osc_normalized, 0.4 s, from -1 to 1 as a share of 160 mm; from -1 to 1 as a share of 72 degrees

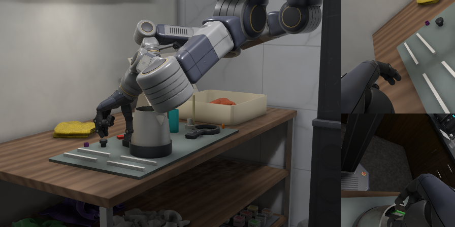R 445 9 185, 0 0 -100, -84 54 0, 15, tips 15 26 125, 15 68 126, 7 43 74, -10 40 66, -21 39 59. L 439 254 122, 1 0 -100, -100 -4 -1, 69, tips 15 -5 124, 23 -89 125, 6 -89 125, -10 -41 66, -22 -39 60. Base. Camera -445 1311 456, 54 -82 -20, -83 -55 -1

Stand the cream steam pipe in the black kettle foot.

[0.169, -0.542, -0.031, 0.001, 0.000, -0.220, 0.69, 0.000, 0.000, 0.000, 0.000, 0.000, 0.000, 0.000, 0.000, 0.000, 0.000, 0.000, 0.000, 0.000, 0.000, 0.000, 0.001, -0.006, 0.001, 0.000, 0.000, 0.000, -0.43, 0.000, 0.000, 0.000, 0.000, 0.000, 0.000, 0.000, 0.000, 0.000, 0.000, 0.000, 0.000, 0.000, 0.000, 0.000, 0.000, 0.000, 0.000]
